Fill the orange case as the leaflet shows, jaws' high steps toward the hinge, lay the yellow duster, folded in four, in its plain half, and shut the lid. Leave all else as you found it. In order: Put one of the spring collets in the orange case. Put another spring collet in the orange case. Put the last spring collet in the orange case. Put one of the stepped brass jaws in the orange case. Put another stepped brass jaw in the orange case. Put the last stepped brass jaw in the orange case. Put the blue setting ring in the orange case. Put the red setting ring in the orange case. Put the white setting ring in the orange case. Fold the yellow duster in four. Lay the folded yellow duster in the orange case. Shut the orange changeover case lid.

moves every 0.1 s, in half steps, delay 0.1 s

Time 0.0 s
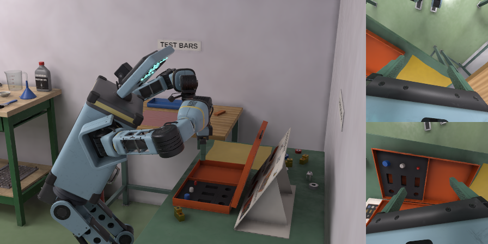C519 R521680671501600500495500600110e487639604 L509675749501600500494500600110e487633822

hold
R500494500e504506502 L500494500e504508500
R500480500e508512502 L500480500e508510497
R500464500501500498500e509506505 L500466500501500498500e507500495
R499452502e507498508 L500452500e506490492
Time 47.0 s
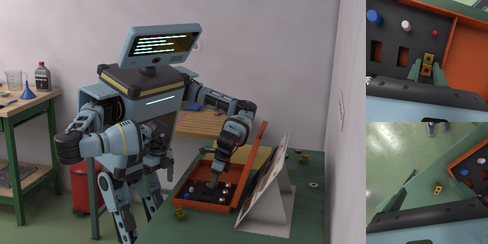C519 R478687612500600500569500573110e405639589 L532711657476597508530500595031e574651725

L502440505
L514448530499494497500
L526476563498488495500
L540484592497482492500
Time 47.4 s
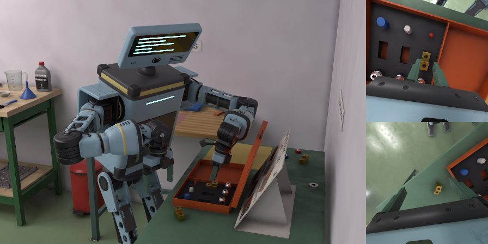C519 R478687612500600500569500573110e405639589 L534702662477597507527500596031e578646732

L547482610498478490503e539478617
L553484617499474488500e532474626
L554484618500474487500e520476632
L557486617500474487500e508480634
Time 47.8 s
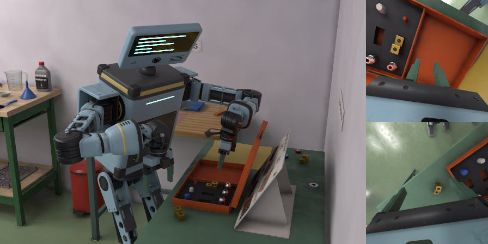C519 R478687612500600500569500573110e405639589 L545698685484599501510500599034e585642759

L560484616500474487505e495478637
L565488614502472487500e483480635
L572490609504470488500e471480631
L583494601503470490500e461480620
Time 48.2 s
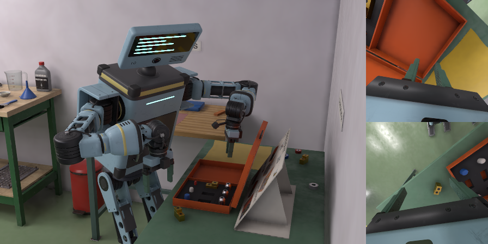C519 R478687612500600500569500573110e405639589 L559695710494600499490501599039e582637789

L593496590503470495504
L606500570502470496500
L618504551501472498500
L625508532500474500500
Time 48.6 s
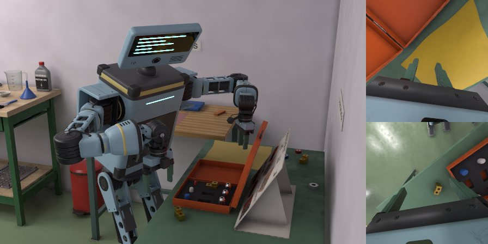C519 R478687612500600500569500573110e405639589 L580695728498600499468500595043e574635807

L630510519500476500500
L631512508500478500500
L631514504501478498500
L632514498501478498500e526504444
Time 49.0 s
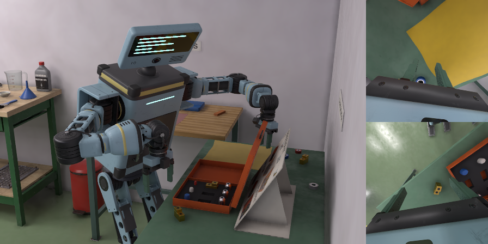C519 R478687612500600500569500573110e405639589 L608697733497600499451500587043e577636802

L629514494501480498500e531504430
L621514492502482496500e527506426
L608516490502482496500
L598510489500484496500
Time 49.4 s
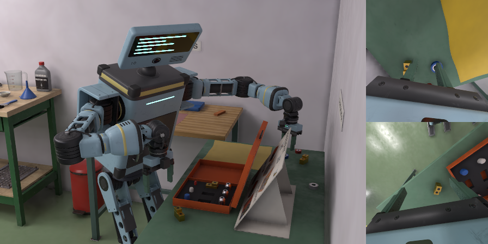C519 R478687612500600500569500573110e405639589 L635700732498600499438499579043e583638786

L583514491502486496500
L558510492502490496500
L526504493
hold
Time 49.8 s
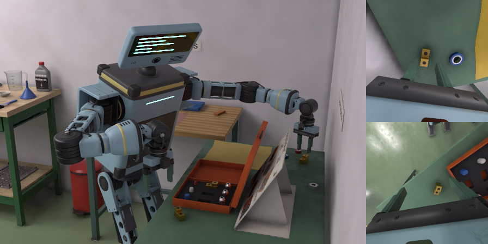C519 R478687612500600500569500573110e405639589 L650702731499600500431499573043e585639772

hold
hold
hold
hold
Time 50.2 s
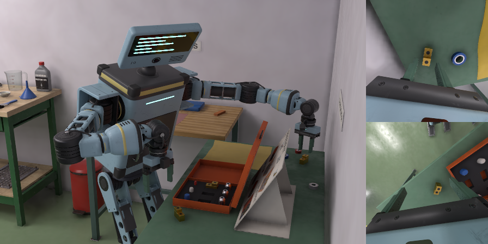C519 R478687612500600500569500573110e405639590 L650702731500600500431500573043e585639772

L498522499500498500500
L498542499500494500500
L500552500500494500500
L501544498498494499500
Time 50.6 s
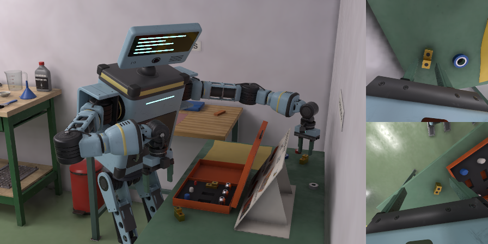C519 R478687612500600500569500573110e405639590 L650708731500600500429500571043e585643771

L498526499
hold
L500500500
hold
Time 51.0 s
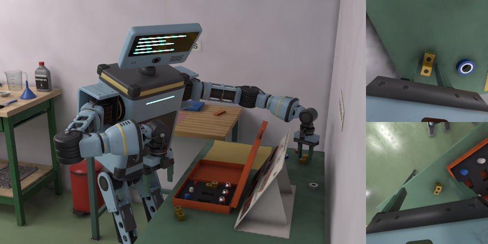C519 R478687612500600500569500573110e405639590 L650713731500600499428500569043e585644771

L500502500500500500470
hold
hold
hold
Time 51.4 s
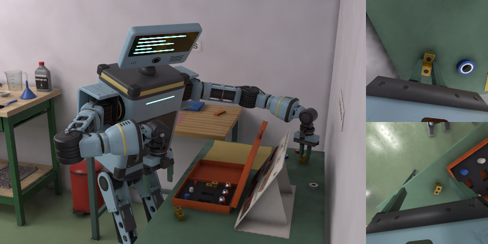C519 R478687612500600500569500573110e405639589 L650713731500600499428500569022e585644771

hold
hold
L484472501500504500500
L465448502501508498500
L443446507501514498500e491466574
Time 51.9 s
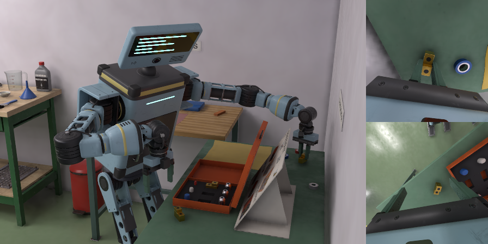C519 R478687612500600500569500573110e405639589 L647708731501600500430501572022e584642777

L420460507503518499500
L407466506503520499500
L395466507503524499500
L385464506501526498500
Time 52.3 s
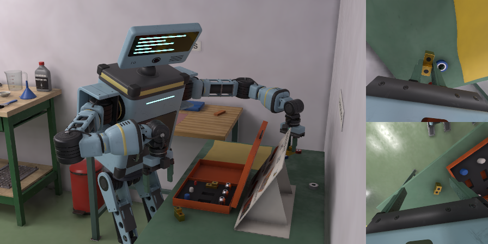C519 R478687612500600500569500573110e405639590 L627700732503600501442500581022e580637794

L377466504501528498500
L372470500504528497500
L371474493504528497500
L374478483503528495500
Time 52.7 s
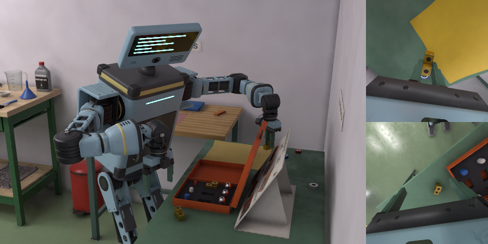C519 R478687612500600500569500573110e405639590 L600694732506600502460501592022e575635806

L376482470503528495500
L380486457503526495500e519496467
L390490437502526496500
L402494419501526498500
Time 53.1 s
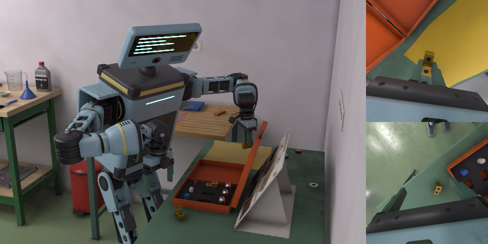C519 R478687612500600500569500573110e405639589 L575691723511599502479501598022e578635799

L413498402502526501500
L421502395501524503500e534508363
L428504389500522504500e522506361
L435506386499520506500e507508362
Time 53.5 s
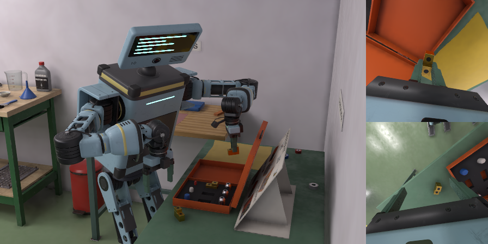C519 R478687612500600500569500573110e405639589 L557691701510599501497500600022e585637770

L438508383499520506500e497512366
L441508382499520506500e485512371
L441510382499520506500e474512375
L444510381499520506500e464510381
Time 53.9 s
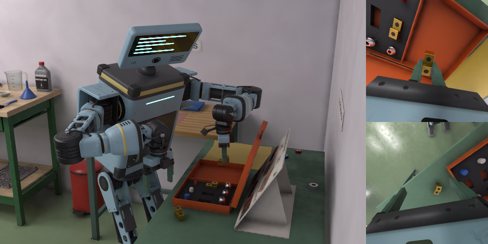C519 R478687612500600500569500573110e405639589 L544693675506600500512499599022e582639741

L446512382499520506500e454510387
L445516384499520506500e447510392
L448524390499518506500e441514400
L457532404500516504500e443518419
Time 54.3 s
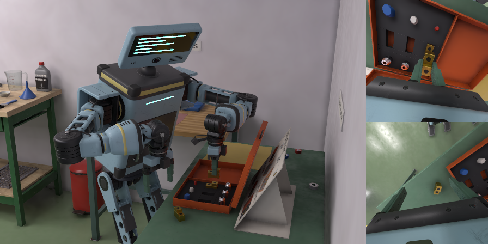C519 R478687612500600500569500573110e405639589 L532698651501600500526499596022e571642717

L475540440499510502500e460520450
L490544475e480524481
L501528494e495516497
Le499504502
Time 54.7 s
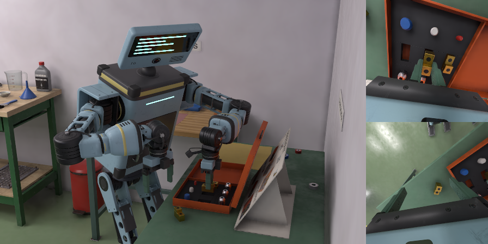C519 R478687612500600500569500573110e405639589 L528706642500600500531500595022e565646710

hold
hold
L500500500
hold
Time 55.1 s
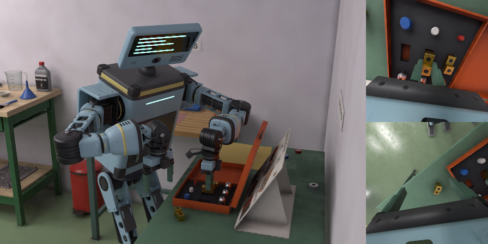C519 R478687612500600500569500573110e405639589 L528706642500600500531500595022e565647711

hold
hold
L500500500500502500500
L500506500
L499508502
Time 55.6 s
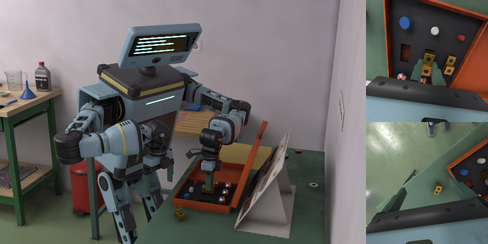C519 R478687612500600500569500573110e405639589 L528707642500600500531500595022e565647711

L499506502
L500504500
L500506500
L500506500
